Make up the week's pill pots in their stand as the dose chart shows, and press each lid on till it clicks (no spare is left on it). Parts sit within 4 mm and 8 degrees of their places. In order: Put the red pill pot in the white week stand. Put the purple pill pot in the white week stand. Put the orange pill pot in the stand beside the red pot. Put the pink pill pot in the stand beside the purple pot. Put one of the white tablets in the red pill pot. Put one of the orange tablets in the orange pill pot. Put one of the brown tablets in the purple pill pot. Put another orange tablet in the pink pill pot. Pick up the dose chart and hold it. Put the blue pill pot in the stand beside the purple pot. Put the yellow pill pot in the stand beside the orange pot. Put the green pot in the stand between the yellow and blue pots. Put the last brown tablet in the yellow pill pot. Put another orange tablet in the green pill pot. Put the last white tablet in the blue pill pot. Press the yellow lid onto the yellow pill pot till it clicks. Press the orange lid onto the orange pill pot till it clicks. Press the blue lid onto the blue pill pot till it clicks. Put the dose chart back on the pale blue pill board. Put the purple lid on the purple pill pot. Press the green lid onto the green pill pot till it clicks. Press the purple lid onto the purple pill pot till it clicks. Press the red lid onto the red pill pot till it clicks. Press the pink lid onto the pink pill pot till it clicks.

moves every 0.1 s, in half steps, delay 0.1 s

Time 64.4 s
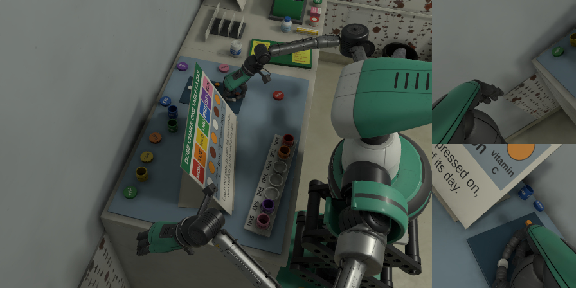C552 R524790526500600500404500471005t518532607i519560608m506544571r490540563l479540557e629729543 L477740352500600500597500476096t515512623i521394624m504394625r487393622l472396602e565718297

R502452499500494500500m500500497r500500497l500500498
R509434490500482500500m500500497r500500497l500500498
R518430479500470500500
R526444467499464498500t500508495m500500497r500501498l500501498
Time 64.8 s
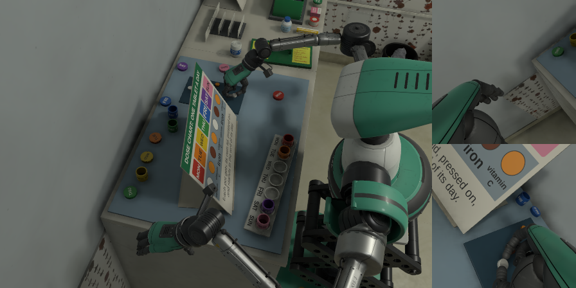C552 R525782525500600500406500465005t518532607i519560608m506544567r490540559l479540554e630728543 L477740352500600500597500476096t515512623i521394624m504394625r487393622l472396602e565718297

R534462460499462498500
R537480457500462500500
R537488457500462500500m500501498r499501499l500501499
R535494457499462498500
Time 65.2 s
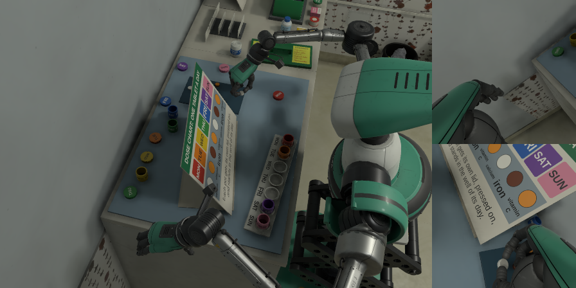C552 R531773517500600500419500442005t518532607i519560608m506544564r491541558l479541552e632726543 L477740352500600500597500476096t515512623i521394624m504394625r487393622l472396602e565718297

R534494458497462499500
R532496460497462499500r500501499
R533494462499462498500
R532494460500462500500
